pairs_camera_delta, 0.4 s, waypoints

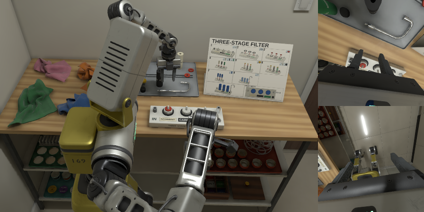R 114 191 916, -1 72 69, -1 69 -72, 110. L 45 -136 1517, -1 78 62, 99 -8 12, 46. Base. Camera 1938, 1 -72 -69

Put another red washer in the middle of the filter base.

R: position x=+0 y=+0 z=+0 | L: position x=+1 y=-18 z=+12 rotation rx=-1.2 ry=-24.4 rz=-25.1 | base forward=+0 left=+0 turn_left=+0.0
